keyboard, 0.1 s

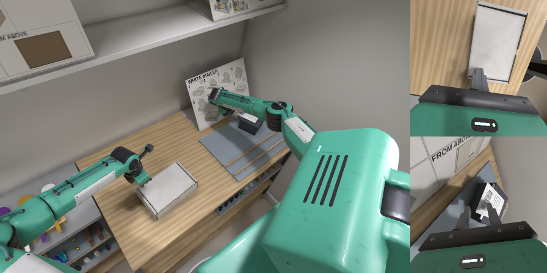R 258 893 914, 69 71 17, 69 -71 16, 39. L -179 835 442, 19 97 17, 68 0 -73, 0. Base. Camera 1799, 6 77 63, 100 -8 0

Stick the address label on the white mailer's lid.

R> r3 x22
